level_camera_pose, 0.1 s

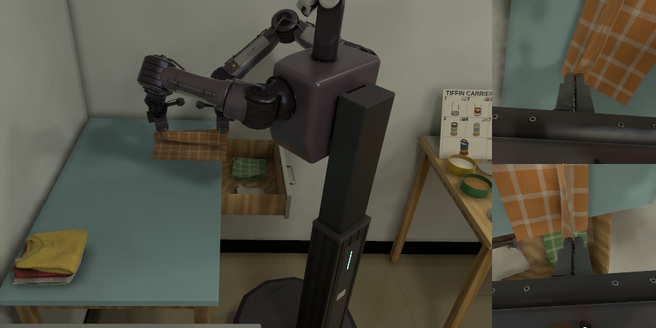R -54 910 1541, -1 93 37, -3 -37 93, 2. L -293 910 1541, -2 88 47, 28 46 -84, 2. Base. Camera 1868, 2 57 82, 100 -4 0
R487727635499593537497463593002 L427727635498588547528546416002 B500500500

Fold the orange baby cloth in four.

R486732631499591541497459591000 L426732632498587550528548417000
